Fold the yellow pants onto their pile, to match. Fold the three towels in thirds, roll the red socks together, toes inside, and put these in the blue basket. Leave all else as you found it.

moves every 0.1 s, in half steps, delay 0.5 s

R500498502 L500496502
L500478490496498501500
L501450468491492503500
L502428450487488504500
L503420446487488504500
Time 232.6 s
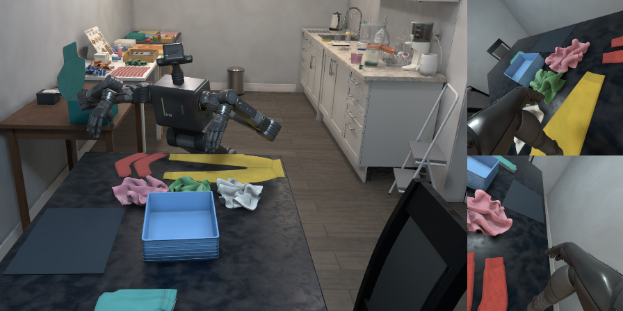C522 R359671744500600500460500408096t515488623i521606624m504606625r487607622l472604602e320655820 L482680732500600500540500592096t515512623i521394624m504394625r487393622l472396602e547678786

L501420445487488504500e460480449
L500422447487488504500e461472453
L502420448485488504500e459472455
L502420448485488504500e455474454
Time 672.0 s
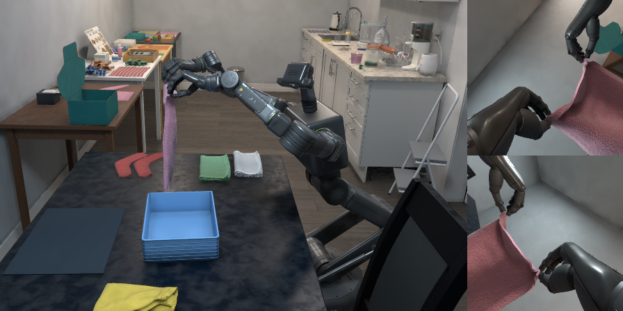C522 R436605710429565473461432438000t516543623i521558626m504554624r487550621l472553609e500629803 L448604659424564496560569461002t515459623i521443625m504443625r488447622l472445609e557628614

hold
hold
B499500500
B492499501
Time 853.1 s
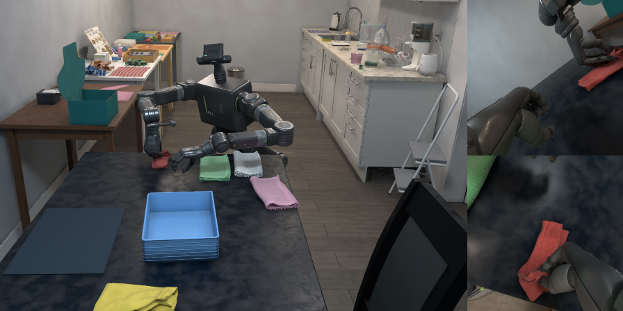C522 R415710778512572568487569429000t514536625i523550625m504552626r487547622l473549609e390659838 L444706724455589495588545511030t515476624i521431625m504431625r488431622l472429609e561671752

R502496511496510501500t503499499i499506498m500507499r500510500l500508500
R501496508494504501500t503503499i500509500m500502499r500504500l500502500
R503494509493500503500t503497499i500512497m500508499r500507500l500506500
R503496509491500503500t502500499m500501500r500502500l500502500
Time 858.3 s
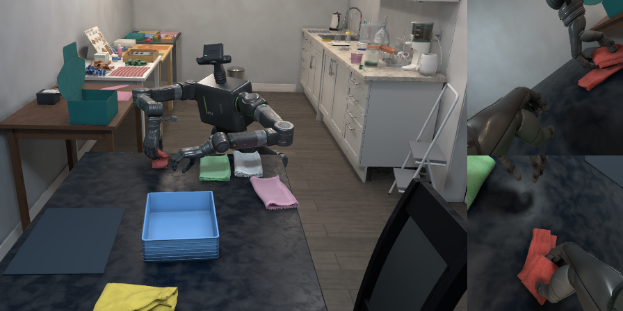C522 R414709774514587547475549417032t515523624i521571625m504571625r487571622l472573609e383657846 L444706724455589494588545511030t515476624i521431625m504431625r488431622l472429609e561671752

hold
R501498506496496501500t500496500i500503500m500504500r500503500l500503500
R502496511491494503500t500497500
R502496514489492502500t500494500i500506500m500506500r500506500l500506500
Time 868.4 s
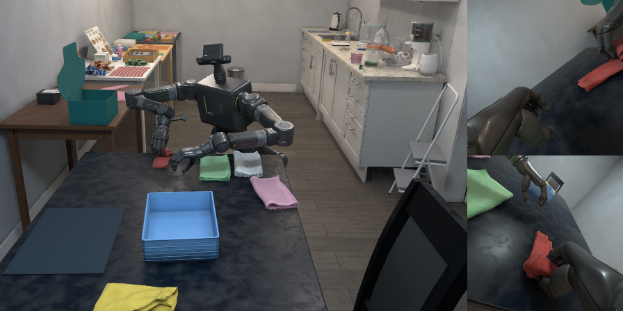C522 R417712784498599484487484402010t515537622i521561625m504562625r487559622l472561609e367667874 L444706724455589495588545511030t515476624i521431625m504431625r488431622l472429609e561671752

Rm500497499r500498500
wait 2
R500494498512498498500e505476483
R499490494525498498500
R499486492531498497500
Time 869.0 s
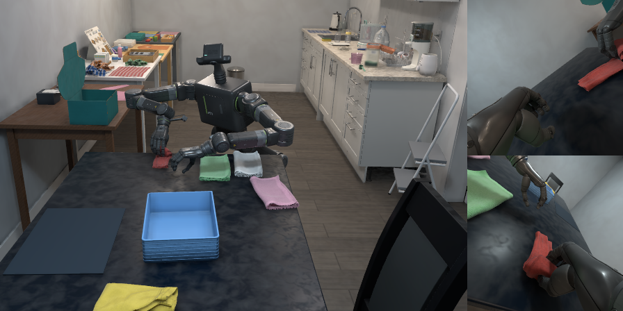C522 R417712785498599484487483402008t515537623i521560625m504560625r487557622l472558609e367667875 L444706724455589495588545511030t515476624i521431625m504431625r488431622l472429609e561671752

R499488494533496495500
R499486494533496495500
R499486494533496495500
R502490490533496497500
R500492486535494498500
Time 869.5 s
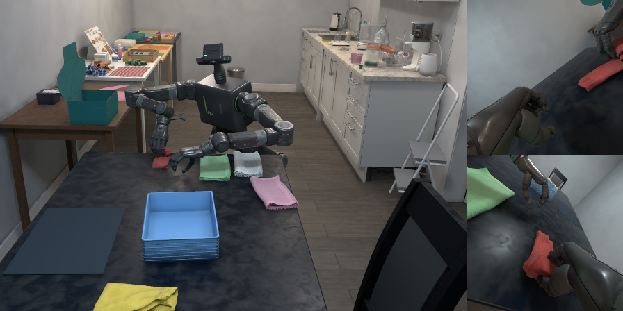C522 R417711784499600492488491401008t515537623i521560625m504560625r487556622l472557609e367663872 L444706724455589494588545511030t515476624i521431625m504431625r488431622l472429609e561671752

R501494484535494498500t501508498
R501494484535494498500
R502496486537494498500m500498499
R502496486535492500500i500494499m500497499r500499500l500499500
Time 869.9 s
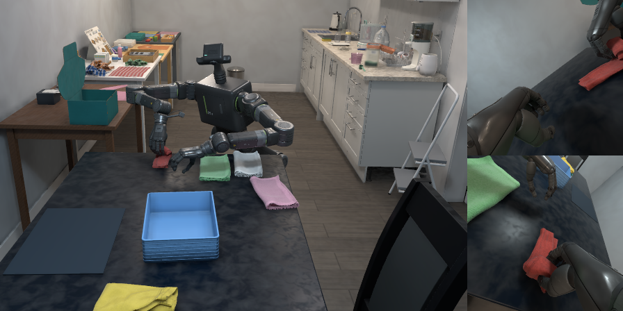C522 R417710783501599515490515402008t515537623i521560625m504559625r487556622l472557609e371658864 L444706724455589495588545511030t515476624i521431625m504431625r488431622l472429609e561671752

R503500484535494500500
R501506482533494499500t500509497
R501510484533496499500i500494498r500499500l500499500
R500508486528496501500
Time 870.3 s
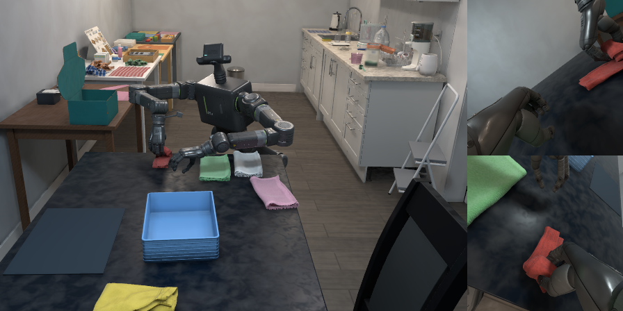C522 R417709781502592539495539408007t516537624i521560625m504559625r487556622l472557609e377655853 L444706723455589494588545511030t515476624i521431625m504431625r488431622l472429609e561671752

R501504492518496501500
R500500498
hold
hold
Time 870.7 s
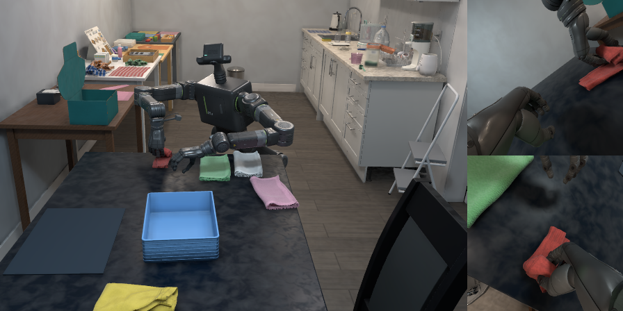C522 R418708778501580560499560420007t516537624i521559625m504558625r487555622l472556609e387655841 L444706724455589494588545511030t515476624i521431625m504431625r488431622l472429609e561671752

hold
hold
hold
hold
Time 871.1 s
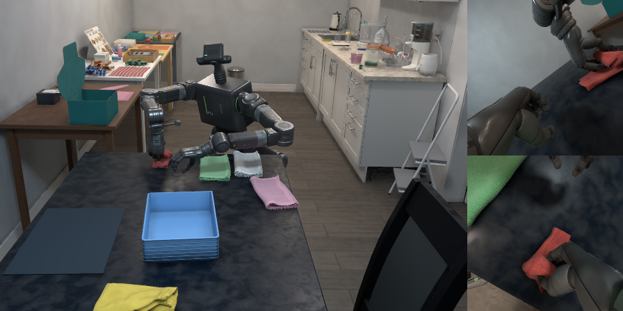C522 R418710776499571571501571429006t516537624i521559625m504558624r487554622l472556609e395656834 L444706723455589495588545511030t515476624i521431625m504431625r488431622l472429609e561671752

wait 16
R500496500492500499500
R500496498484500499500e481492515
R500494498480500499500t500506498i500496499r500501500l500502500
R500494500480498501500t500499500i500501500m500502501r500505500l500506500
R500494498478498500500t499494501i500504501m500504501r500508500l500508500
R499496496478500498500i500503500l500507500
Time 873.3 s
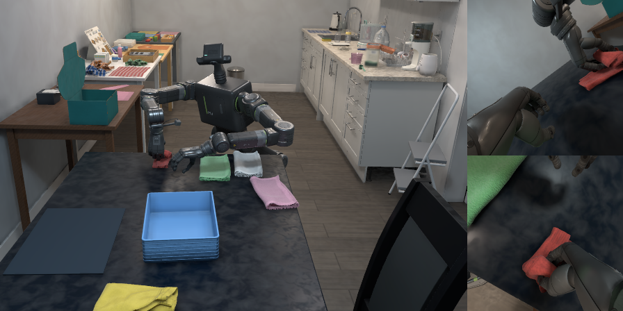C522 R418710776499571571501571429006t516537624i521559625m504558624r487554622l472556609e395656834 L444706724455589495588545511030t515476624i521431625m504431625r488431622l472429609e561671752

R499496494484500499500t499493500i500505500m500505500r500506500l500506500
R499496492488500500500t500497500i500501500m500501500r500502500l500502500
R502496490490500500500t500496500i500504500m500504500r500504500l500504500
R500496488490500498500t500499500i500502500m500502500
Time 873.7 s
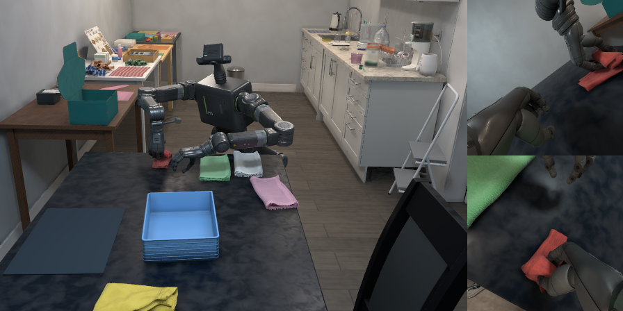C522 R418709775499579561501562421008t516536624i521559625m504559625r487556622l472558609e390654838 L444706724455589495588545511030t515476624i521431625m504431625r488431622l472429609e561671752

R500498490490500498500t500497500i500504500m500504500r500505500l500505500
R500498490490500500500
R500498488
R501498484496500499500
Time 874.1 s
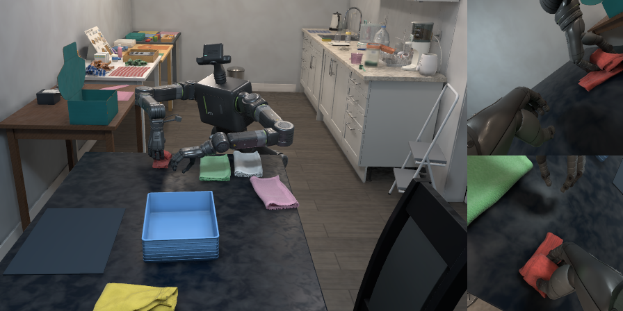C522 R418709773499586552502552414020t515529624i521564625m504564625r487564622l472566609e387654841 L444706724455589494588545511030t515476624i521431625m504431625r488431622l472429609e561671752

R501498482496500499500
R501498484494500499500
R501498484
R500498486496500499500
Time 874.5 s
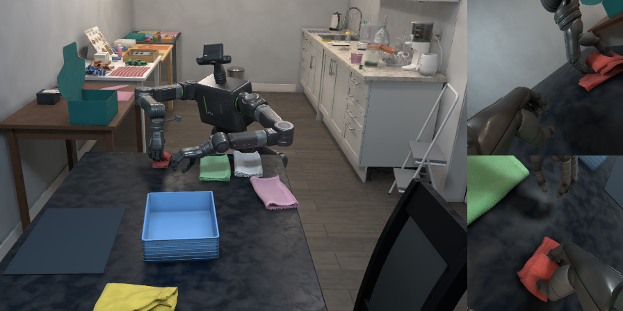C522 R418709770499589546502546411026t515527624i521568626m504567625r487568622l472570609e386655842 L444706723455589495588545511030t515476624i521431625m504431625r488431622l472429609e561671752

R501498492
R500498498
hold
hold
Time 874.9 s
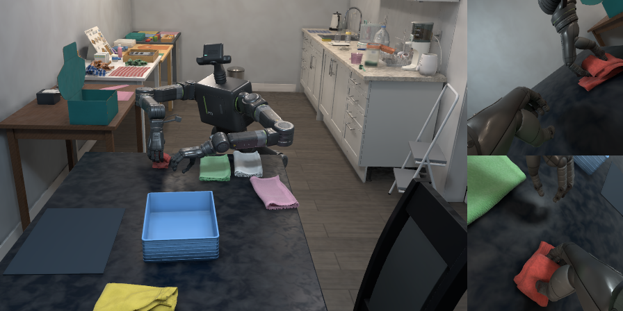C522 R418709766499590543502543410027t515526624i521568626m504568626r487569622l472571609e388655840 L444706723455589495588545511030t515476624i521431625m504431625r488431622l472429609e561671752

hold
hold
R500500502
R500502502500500502500t500498500i500501500m500502500r500501500l500501500
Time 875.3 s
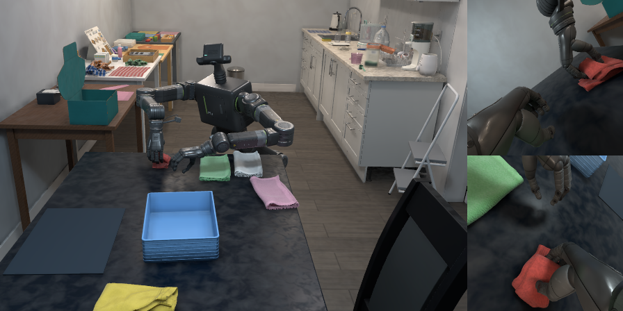C522 R418709763499591541502541409027t515526624i521568626m504568626r487569622l472571609e389656839 L444706724455589495588545511030t515476624i521431625m504431625r488431622l472429609e561671752

R500504500502500502500t500497500i500502500m500503500r500502500l500502500
R502502502t500498500i500501500m500502500
R501502506498498500500t501496500i500504500m500504500r500504500l500504500
R498500510494498499500t501498500i500502500m500501500r500502500l500502500
R498498512490500498500t500494500i500506500m500505500r501505500l501506500
R500496512490500500500t500498500i500502500m500501500r501501500l501501500
R500496512490500500500t500494500i500507500m500506500r500506500l500506500
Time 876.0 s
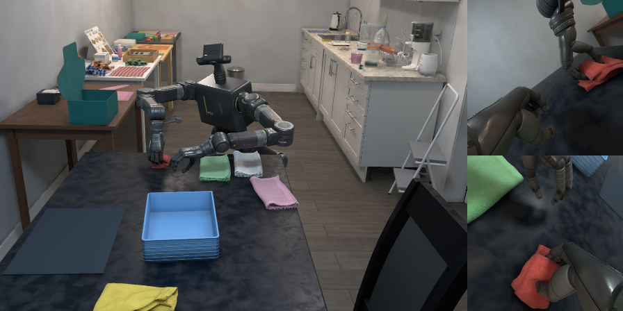C522 R418710763498591542502542409031t514524624i521569626m504570626r487570622l472572609e389656839 L444706724455589494588545511030t515476624i521431625m504431625r488431622l472429609e561671752

R500498510492500501500t500499500i499503500m500502500r500501500l500501500
R498498510492502499500t500494500i500507500m500507500r500507500l500506500e487496516
R500498510490500498500t500498500i500501500m500501500r500501500l500501500
R498496512490500500500t500493500i500507500m500507500r500507500l500506500
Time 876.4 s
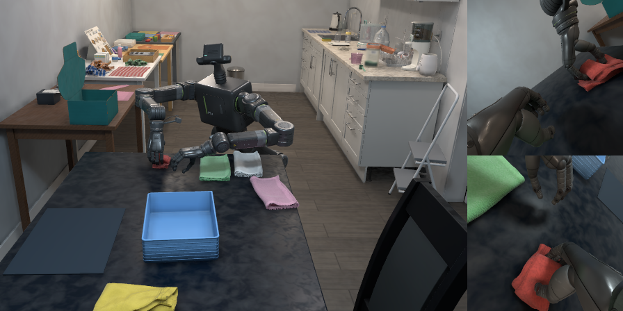C522 R418711764499592538503538408038t515520624i521573626m504573626r487574622l472577609e387656841 L444706724455589495588545511030t515476624i521431625m504431625r488431622l472429609e561671752

R500500512492500501500t500498500i500502500m500501500r500501500l500501500
R500498512492500499500t500493500i500507500m500507500r500506500l500506500
R500498512490500498500t500498500i500502500m500502500r500502500l500502500
R500498512490500500500t500493500i500508500m500507500r500507500l501504500
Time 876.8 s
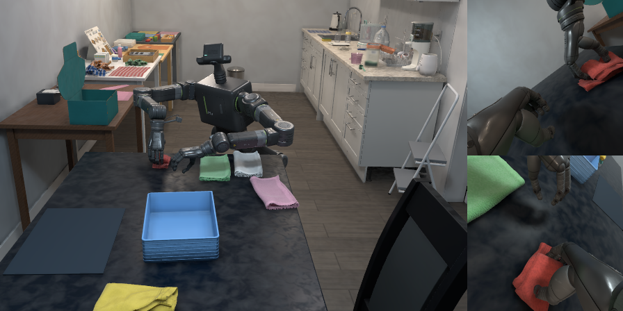C522 R418711766499595532502532405047t515516624i521578626m504578626r488579622l472581610e384656844 L444706723455589494588545511030t515476624i521431625m504431625r488431622l472429609e561671752

R500498510492500501500i500508499r500506500l501503499
R499498508494500499500t500495500i500505500m500505500
Rl500503499
R500498502
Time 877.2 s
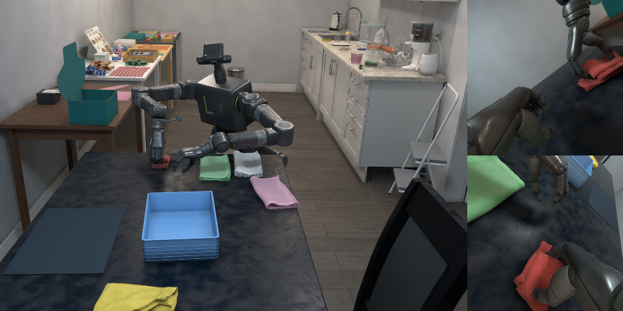C522 R418711767499596526503526404058t515511625i521583626m504583626r488583622l472586610e381656848 L444706724455589495588545511030t515476624i521431625m504431625r488431622l472429609e561671752

Ri500499500
hold
R500496500508500501500l500501500
R501494496520500501500i500501500
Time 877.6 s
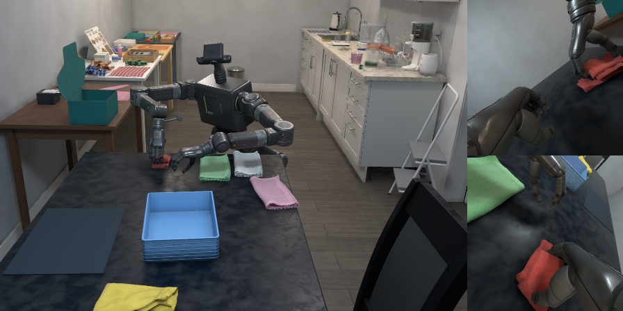C522 R418711769499598521503521402069t515505625i521590625m504589626r488590622l473589609e378657851 L444706724455589495588545511030t515476624i521431625m504431625r488431622l472429609e561671752

R501492492528500501500t500499500m500502500r500501500
R501490492532500501500
R502492488526500500500
R502496478516500501500
R501498470t501502500i500499500m500499500r500496500l500497501
